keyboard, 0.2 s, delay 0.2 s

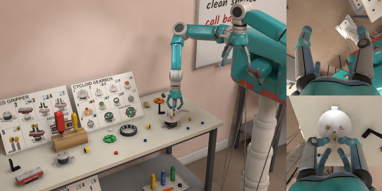R 180 1033 1861, -1 100 0, 23 0 97, 32, tips 0 -24 123, 21 0 123, 0 21 123, -21 0 123. L 390 543 1390, 0 100 0, -54 0 84, 126, tips 0 73 123, 73 0 123, 0 -73 123, -73 0 123. Base. Camera 1151, -1 45 89, 100 1 0

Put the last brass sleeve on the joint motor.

R> d32 f12 w10 q8 x4 thumb 0 -4 3 index 9 0 5 middle 0 9 5 ring -9 0 5
